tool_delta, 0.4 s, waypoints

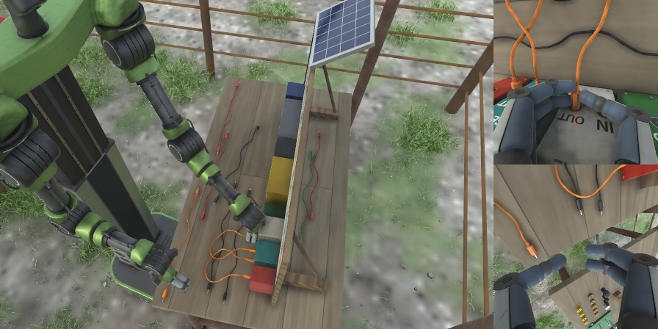R -235 1275 337, 38 91 -18, 84 -42 -35, 24, tips 0 -21 129, 12 20 131, -12 20 130. L 31 1347 544, -4 97 -23, 25 23 94, 5, tips 0 12 127, 12 -9 130, -12 -11 131. Base. Camera 2248, 0 83 56, 100 0 0

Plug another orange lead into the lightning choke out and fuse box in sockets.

R512496502501501505499t500500500i500500500m500500500 L500501500500500500519t500510503i500488500m500491499 B501500500
